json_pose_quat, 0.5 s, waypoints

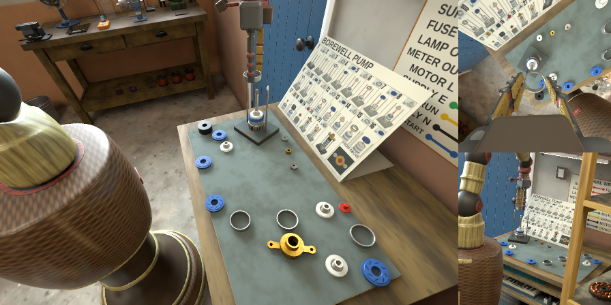R 621 -83 251, 0 0 -100, -77 -64 0, 52. Base. Camera 218 -561 555, 36 59 -72, 81 -58 -8
{"arm": {"position": [0.621, -0.083, 0.251], "rotation": [0.000, 0.906, -0.424, -0.001], "gripper": 0.052}, "base": [0.000, 0.000, 0.000]}

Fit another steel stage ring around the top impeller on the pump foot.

{"arm": {"position": [0.636, -0.088, 0.221], "rotation": [-0.001, 0.906, -0.424, 0.003], "gripper": 0.048}}
